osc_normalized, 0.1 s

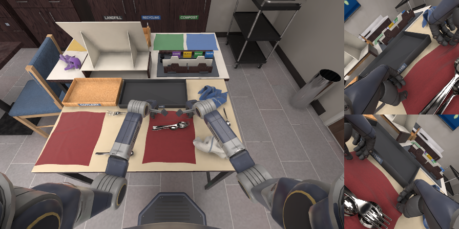R 564 -97 15, 0 0 -100, 98 21 0, 1, tips 15 39 124, 21 56 125, 4 56 125, -12 52 122, -28 54 109. L 565 99 15, 0 0 -100, -98 20 0, 12, tips 15 -33 124, 21 -61 125, 4 -60 125, -13 -60 122, -28 -62 110. Base. Head 0 56. Camera 104 0 707, 56 0 -83, 0 -100 0

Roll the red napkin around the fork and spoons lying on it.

[0.000, 0.000, 0.010, 0.000, 0.006, 0.000, 0.77, 0.000, 0.000, 0.000, 0.000, 0.000, 0.000, 0.000, 0.000, 0.000, 0.000, 0.009, 0.000, 0.000, 0.007, 0.000, -0.003, 0.001, 0.010, 0.000, 0.009, 0.000, 0.53, 0.000, 0.000, 0.000, 0.000, 0.000, 0.000, 0.000, 0.000, 0.000, 0.000, 0.000, 0.000, 0.000, 0.000, 0.000, 0.000, 0.000, 0.000, 0.000, 0.000]
